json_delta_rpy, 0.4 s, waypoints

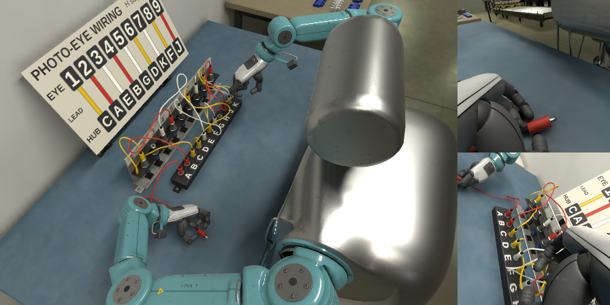R 389 -319 193, 1 0 -100, 70 72 1, 14, tips 18 27 107, 17 67 108, 6 44 74. L 342 88 -2, -56 13 -82, 22 98 0, 15, tips 17 -26 106, 17 -67 108, 7 -44 74. Base. Camera 101 389 909, 27 -54 -80, -90 -44 0

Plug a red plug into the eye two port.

{"right": {"thumb": {"thumb_x": -0.1, "thumb_y": 0.4, "thumb_z": 0.0}, "index": {"index_x": 0.1, "index_y": -0.6, "index_z": -0.1}, "middle": {"middle_x": 0.0, "middle_y": 0.0, "middle_z": 0.1}}, "left": {"position": {"x": 0.1, "y": 0.3, "z": -0.1}, "grip": 0.12, "thumb": {"thumb_x": 1.0, "thumb_y": -3.0, "thumb_z": 0.0}, "index": {"index_x": 1.0, "index_y": 3.0, "index_z": 0.0}, "middle": {"middle_x": -1.0, "middle_y": 0.0, "middle_z": 1.0}}, "base": {"forward": -0.1, "left": -0.1, "turn_left": 0.0}}
